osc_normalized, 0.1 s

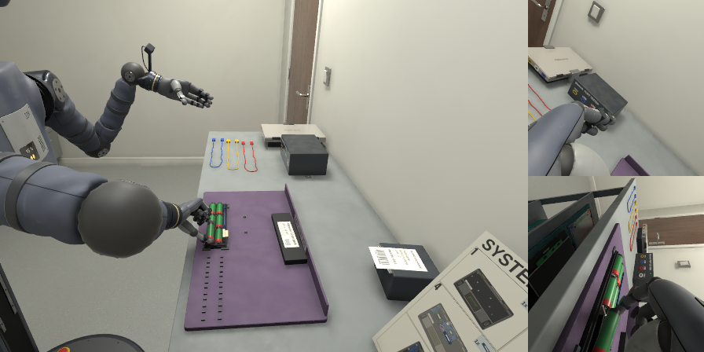R 487 4 44, 71 0 -70, 11 99 12, 39, tips 15 10 124, 16 85 125, 6 45 63, -10 43 56, -22 41 51. L 482 340 327, 60 -69 -41, -73 -68 7, 96, tips 15 12 123, 21 -106 124, 4 -106 125, -13 -107 122, -28 -104 102. Camera 459 -713 566, 22 87 -44, 97 -22 4

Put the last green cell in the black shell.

[0.000, 0.000, -0.014, 0.000, 0.000, 0.000, 0.20, 0.000, -0.032, 0.000, -0.001, 0.032, 0.000, 0.000, 0.000, 0.000, 0.000, 0.000, 0.000, 0.000, 0.000, 0.000, 0.000, 0.000, 0.000, 0.000, 0.000, 0.000, -1.00, 0.000, 0.000, 0.000, 0.000, 0.000, 0.000, 0.000, 0.000, 0.000, 0.000, 0.000, 0.000, 0.000, 0.000, 0.000]
